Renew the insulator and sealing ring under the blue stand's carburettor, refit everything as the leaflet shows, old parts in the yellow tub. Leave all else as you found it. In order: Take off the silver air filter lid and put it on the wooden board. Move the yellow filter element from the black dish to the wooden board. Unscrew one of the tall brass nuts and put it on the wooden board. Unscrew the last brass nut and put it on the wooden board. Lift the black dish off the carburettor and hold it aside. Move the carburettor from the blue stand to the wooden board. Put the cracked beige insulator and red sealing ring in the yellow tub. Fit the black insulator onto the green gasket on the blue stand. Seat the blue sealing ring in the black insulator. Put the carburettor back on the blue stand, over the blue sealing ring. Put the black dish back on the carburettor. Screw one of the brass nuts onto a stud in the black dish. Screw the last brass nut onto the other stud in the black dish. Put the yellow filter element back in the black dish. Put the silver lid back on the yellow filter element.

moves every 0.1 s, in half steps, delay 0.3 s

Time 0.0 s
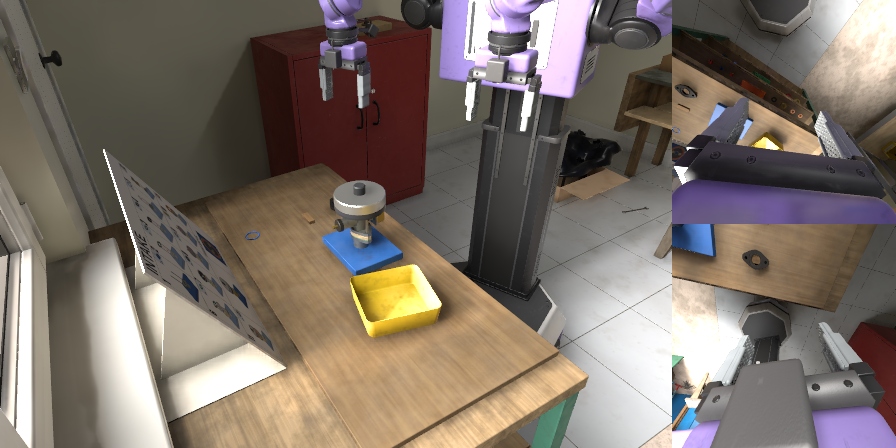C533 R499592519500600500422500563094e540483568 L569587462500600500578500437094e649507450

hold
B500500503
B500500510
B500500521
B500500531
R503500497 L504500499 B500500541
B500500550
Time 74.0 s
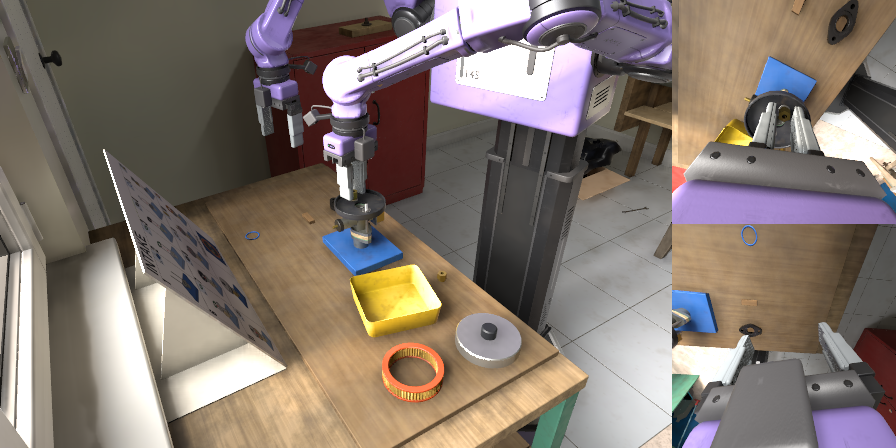C533 R462604499500600500431500572094e511488530 L500616453500600500580500560023e569528418

L500500500500648500500
L500500500500646500500
L501500499499646499500e499504499
L500500500499620499500
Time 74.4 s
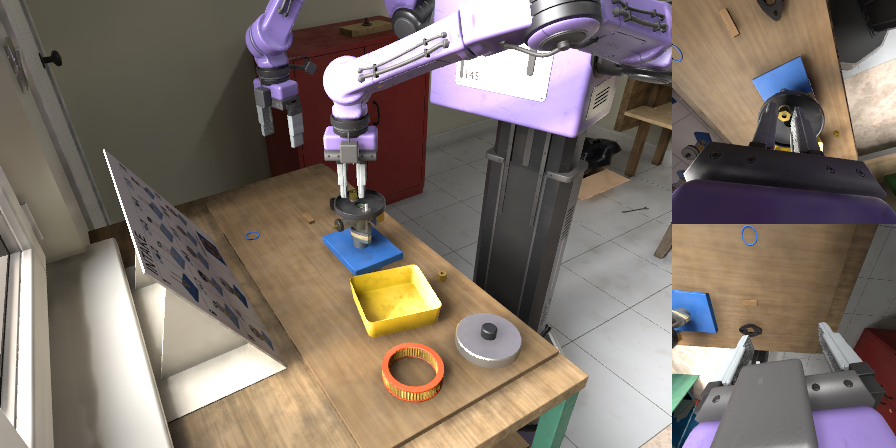C533 R462604499500600500431500572094e511488530 L500616453500600500597500477023e569529417

L501500501499574499500
L500500500500532500477
hold
hold
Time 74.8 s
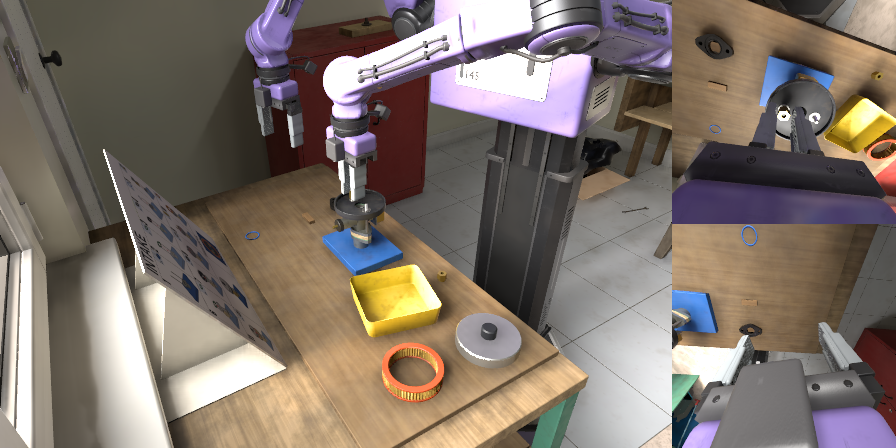C533 R462604499500600500431500572094e511488530 L500616453500600500548500412023e569530416

hold
L500500500500474500500
L500500500500428500500
L500500500500384500500e500492506
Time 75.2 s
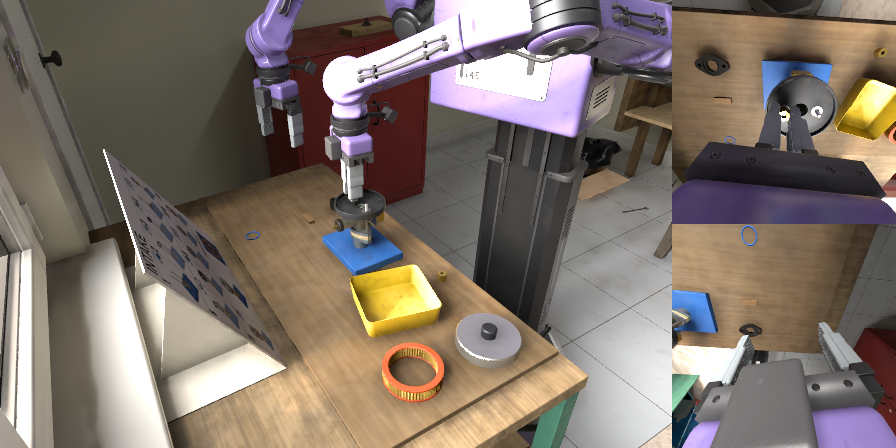C533 R462604499500600500431500572094e511488530 L500616453500600500535500406014e569530416

L500500500500362500500
L500500500500356500500
L500500500500354500500
L500500500500352500500
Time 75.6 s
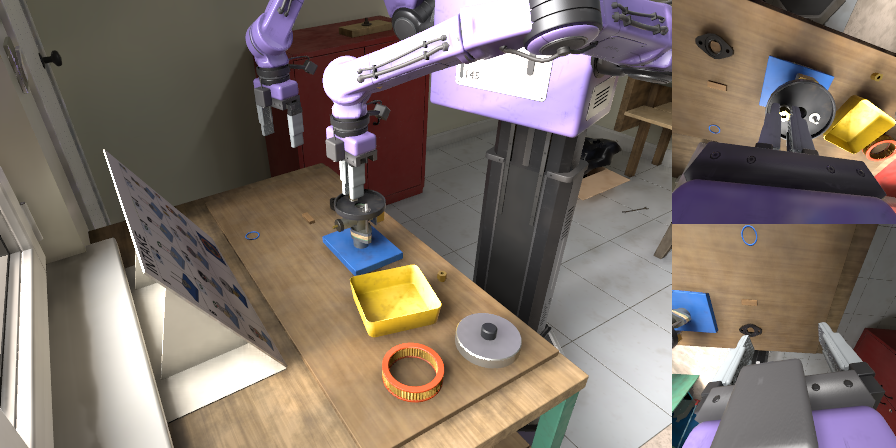C533 R462604499500600500431500572094e511488530 L500616453500600500564500423014e569530416

L500500500500352500500e501490507
L500500500500352500500
L500500500500354500500
L500500500500354500500
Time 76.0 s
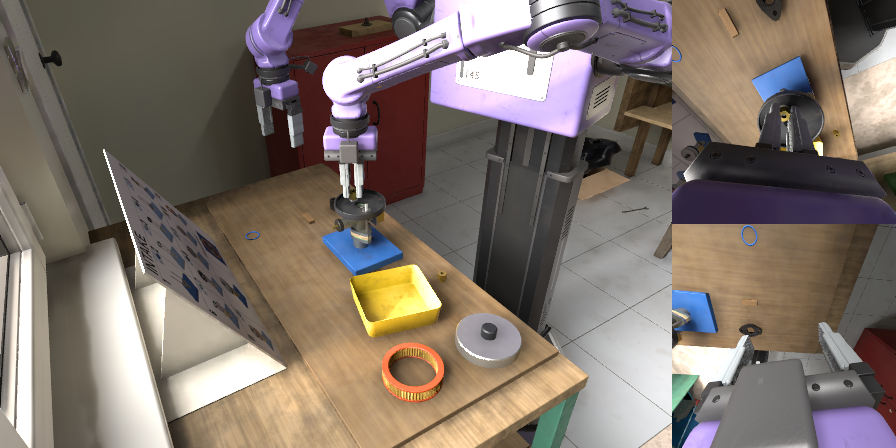C533 R462604499500600500431500572094e511488530 L500616453500600500600500499014e569529417

L500500500500354500500e499488510
L500500500499352501500
L500500500499352501500
L500498500500352500500
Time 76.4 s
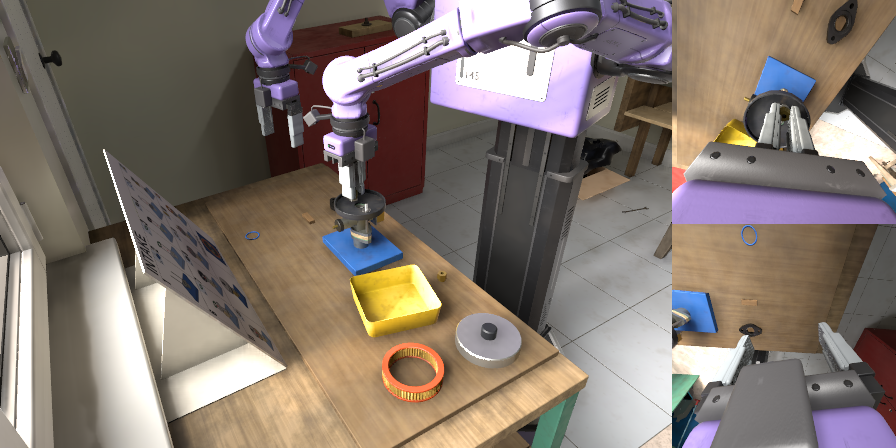C533 R462604500500600500431500572094e511488530 L500616453500600500565500576014e569528418

L500498500500354500500
L500498500500354500500e499486516
L500500500500354500500
L500500500500352500500
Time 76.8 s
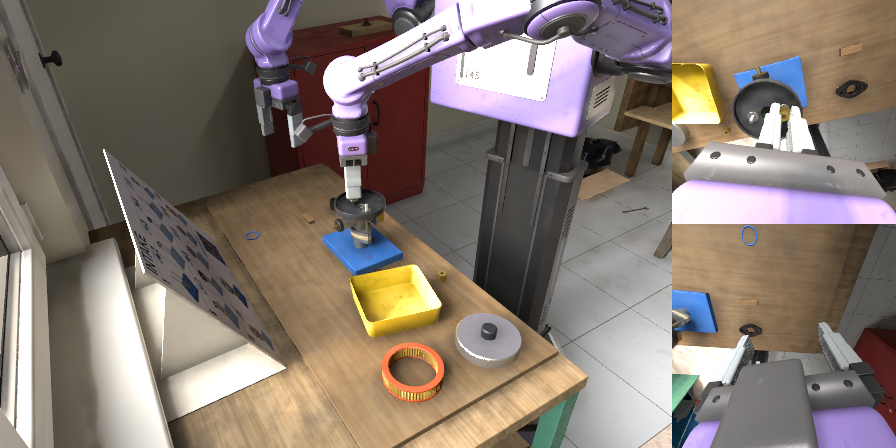C533 R462604499500600500431500572094e511488530 L500616453500600500484500599014e569526420

L500500500500352500500e499484518
L500498500500352500500
L500498500500352500500
L500498500500354500500
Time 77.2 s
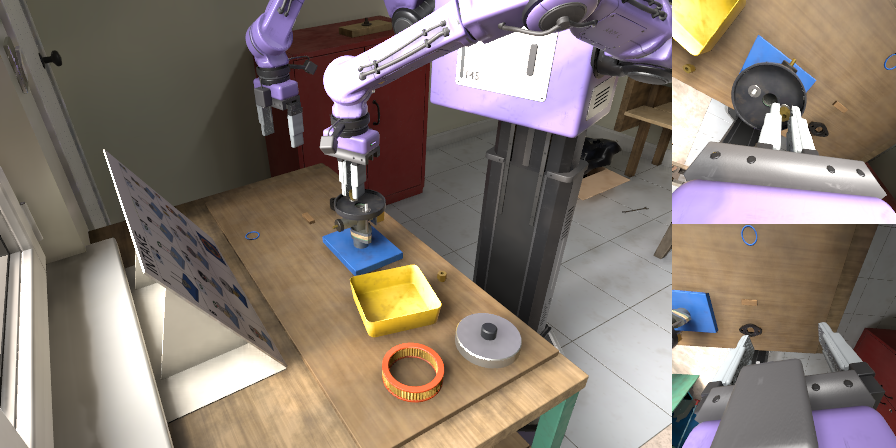C533 R462604500500600500431500572094e511488530 L500615453500600500414500551014e569524422

L500500500500354500500e499482527
L500500500500380500500
L500500500500424500500
hold
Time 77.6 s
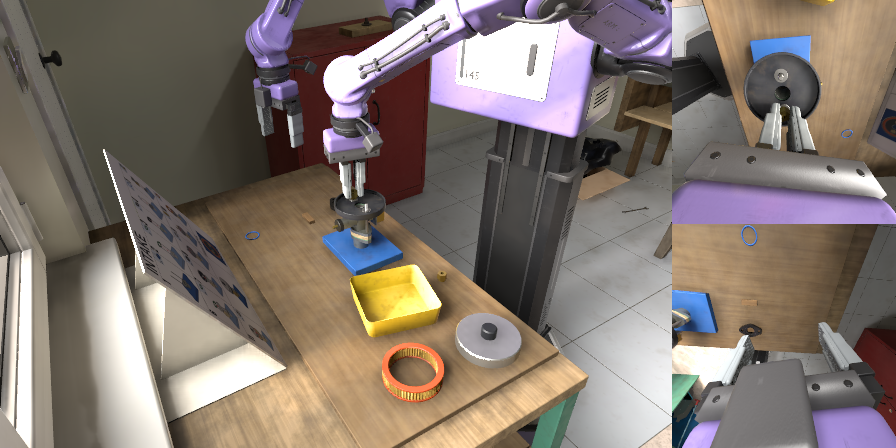C533 R462604499500600500431500572094e511488530 L500615453500600500406500467014e569521425

hold
hold
hold
L500500500500500500514
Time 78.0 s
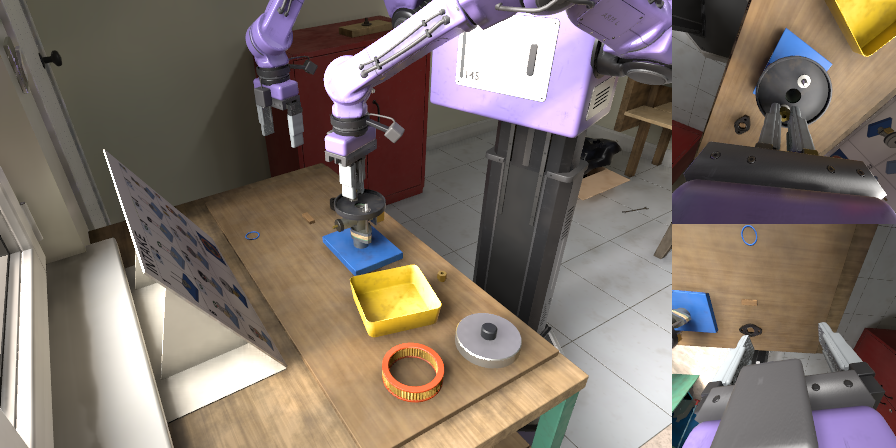C533 R462604499500600500431500572094e511488530 L500615453500600500436500423014e569519428

L500500500500500500509
hold
hold
L500498500500526500500
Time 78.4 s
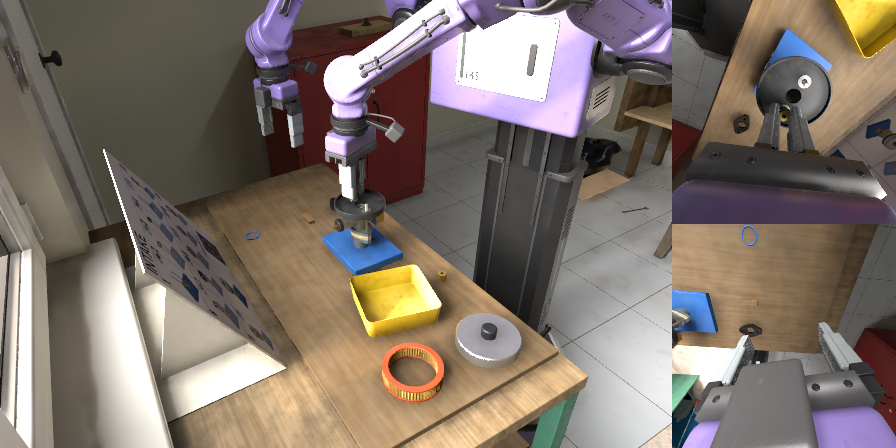C533 R462604499500600500431500572094e511488530 L500615453500600500437500422028e569519428

L500498500500574500500
L500500500500616500500
L501500499500638500500
L500500500500644500500e500514483
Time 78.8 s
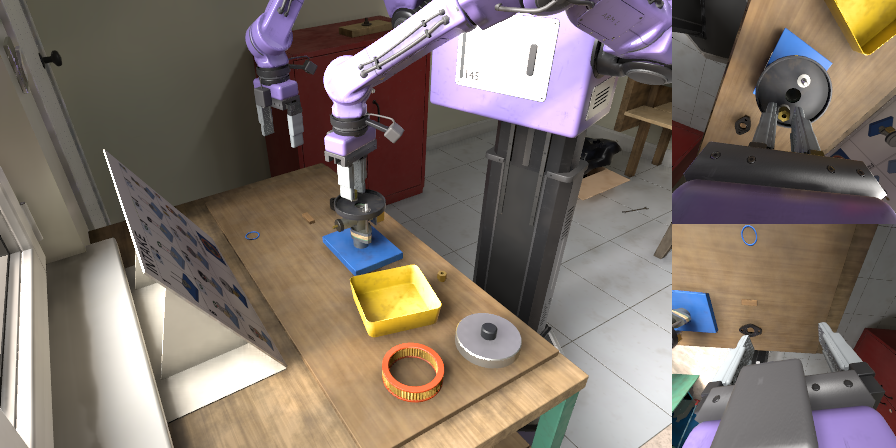C533 R462604500500600500431500572094e511488530 L500615453500600500431500428023e569519428

L500500500500646500500
L500500500500648500500
L500500500500648500500
L500500500500646500500
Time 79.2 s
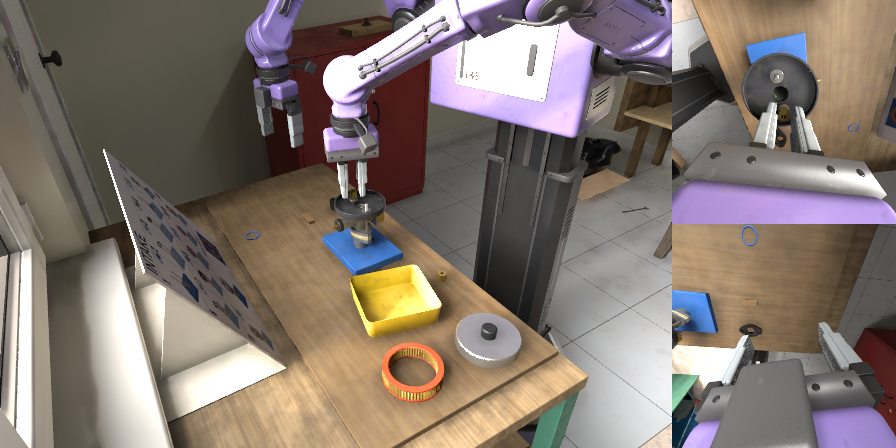C533 R462604499500600500431500572094e511488530 L500615453500600500400500499023e569522424

L501500499500646500500e500510489
L500500500500646500500
L500500500500648500500
L500500500500648500500
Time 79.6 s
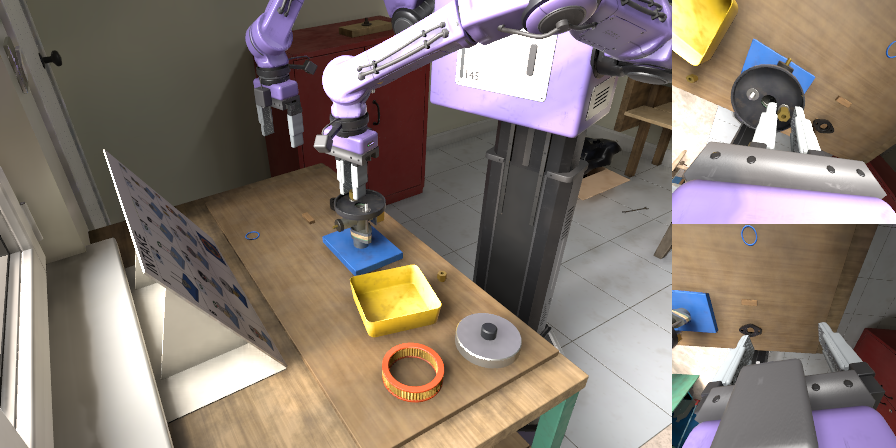C533 R462604499500600500431500572094e511488530 L500615453500600500435500576023e569525421

L500500500500648500500
L500500500500646500500e501506493
L500500500500646500500
L501500501500646500500
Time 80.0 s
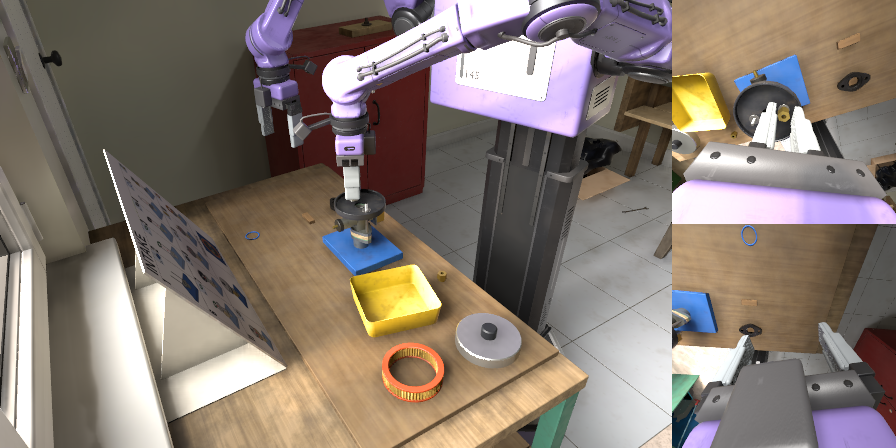C533 R462604500500600500431500572094e511488530 L500615453500600500516500599023e569526419

L501500501500648500500
L500500500500648500500
L501500499500648500500e501504496
L501500499501646499500
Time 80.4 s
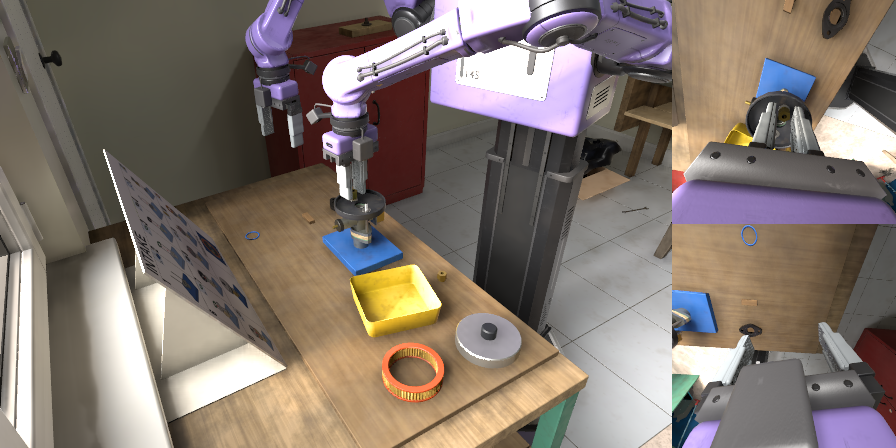C533 R462604499500600500431500572094e511488530 L500615453500600500586500551023e569528418

L500500500501646499500
L500498500500646500500
L500500500500646500500
L500500500500622500500
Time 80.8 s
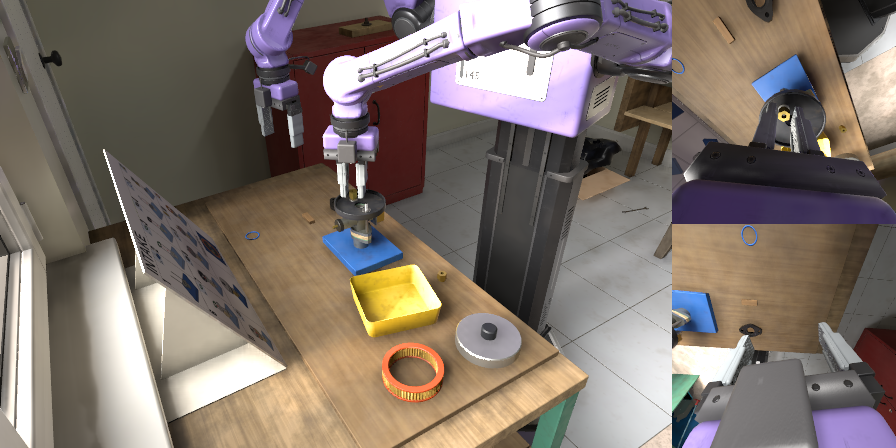C533 R462604499500600500431500572094e511488530 L500615453500600500594500467023e569529417

L500500500500576500500
L500500500500532500477
hold
hold
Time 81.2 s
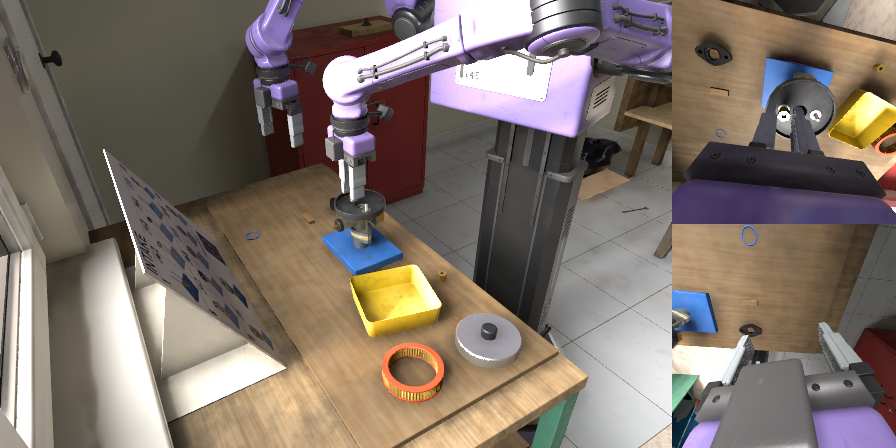C533 R462604499500600500431500572094e511488530 L500615453500600500542500409023e569531416

hold
L500500500500474500500
L500500500500428500500e499492507
L500500500500386500500
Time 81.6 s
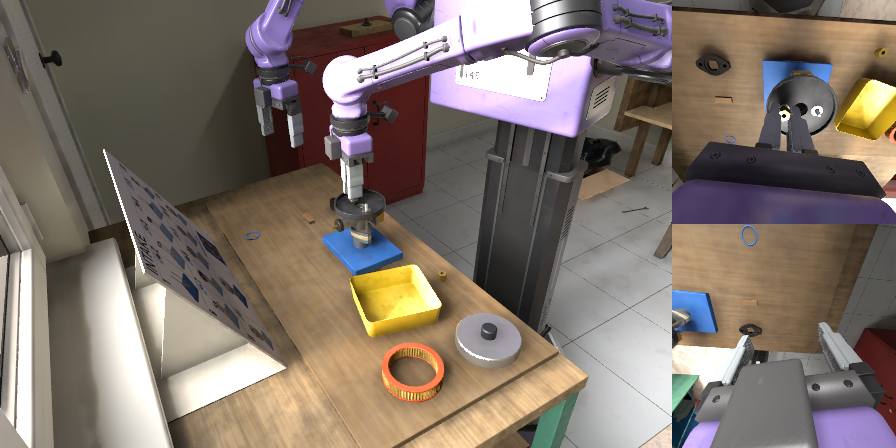C533 R462604499500600500431500572094e511488530 L500615453500600500535500406014e569531415

L500500500500362500500
L500500500500354500500
L500500500500352500500
L500500500500354500500e499492507
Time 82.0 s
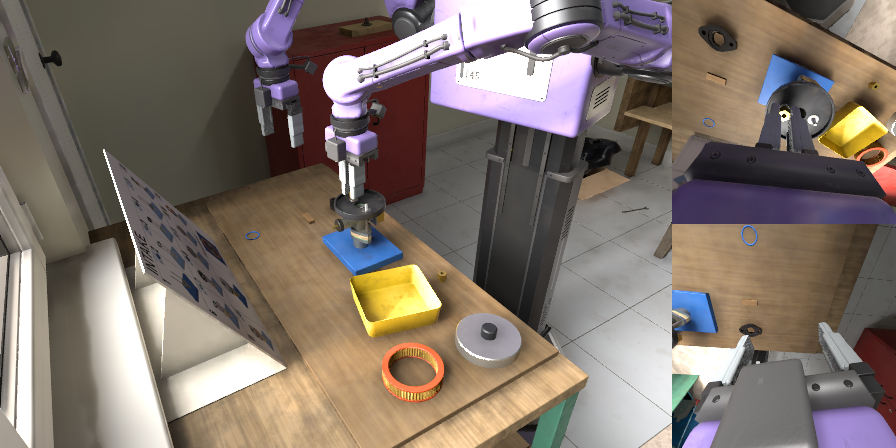C533 R462604499500600500431500572094e511488530 L500615453500600500572500430014e569530416

L500500500500354500500
L500500500500354500500
L499500501500352500500e499490510
L499500501500352500500
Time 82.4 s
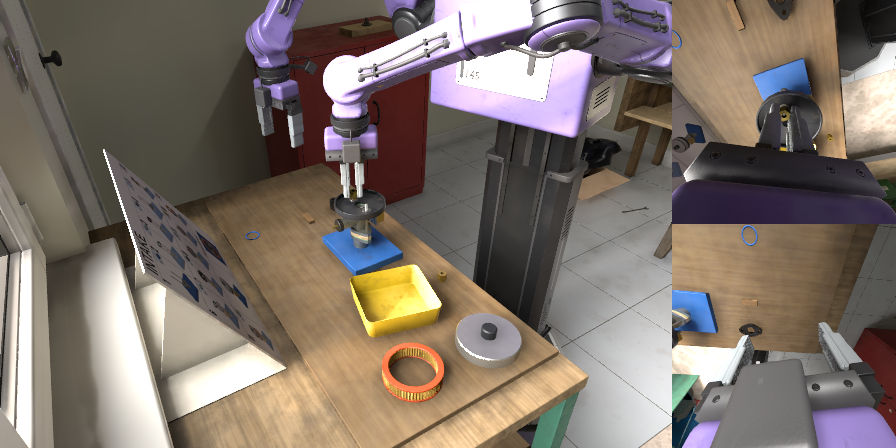C533 R462604499500600500431500572094e511488530 L500615453500600500600500510014e569529417

L499500501500352500500
L499500501500354500500
L499500501500354500500e500488511
L497500500500354500500
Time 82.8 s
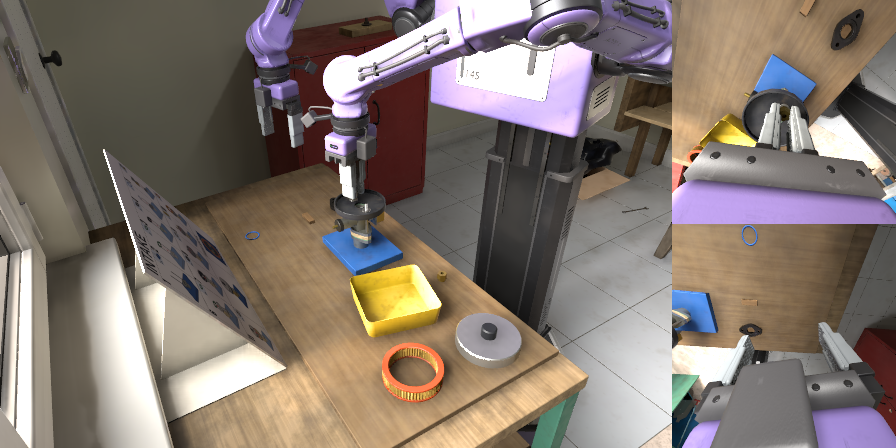C533 R462604499500600500431500572094e511488530 L500615453500600500556500583014e569527418

L499500499500352500500
L499500499500352500500
L499500499500352500500e500484514
L499500499500352500500
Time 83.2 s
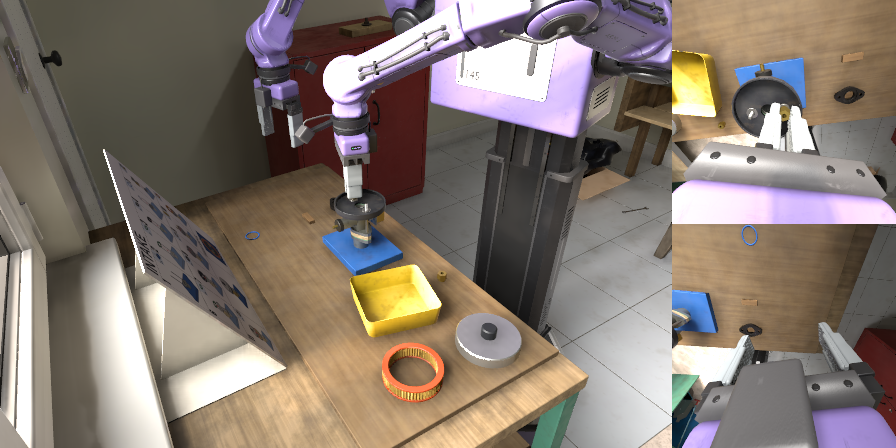C533 R462604499500600500431500572094e511488530 L500615453500600500473500596014e569526420

L499500499500354500500
L499500499500354500500
L499500499500354500500e499482521
L499500499500352500500
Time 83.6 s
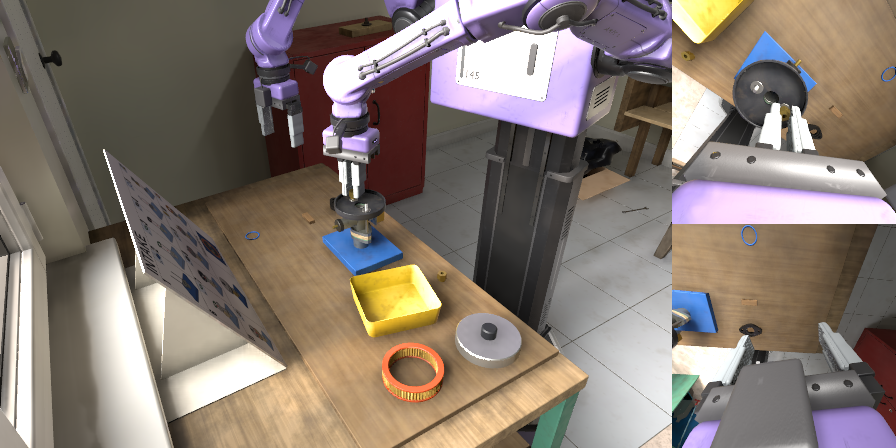C533 R462604500500600500431500572094e511488530 L500615453500600500409500541014e569524422

L499500499499352499500
L500500500499378499500
L501500499499426499500
L501500499500468500500
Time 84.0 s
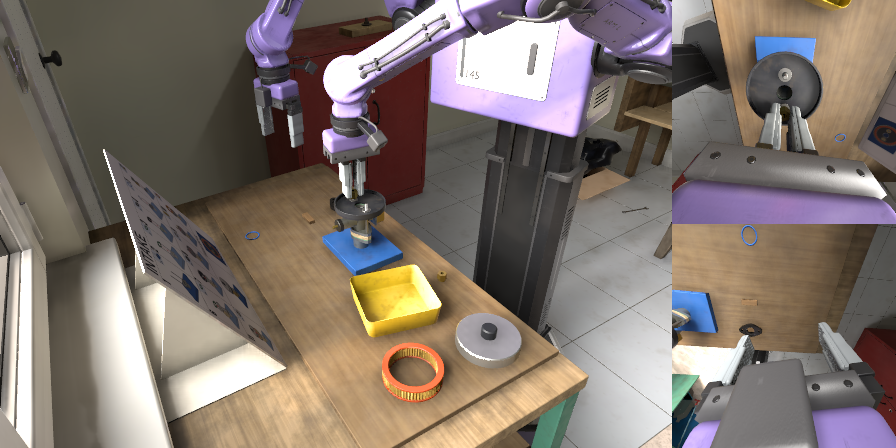C533 R462604500500600500431500572094e511488530 L500615453500600501410500457014e569521425

hold
hold
hold
L501500499500500500514
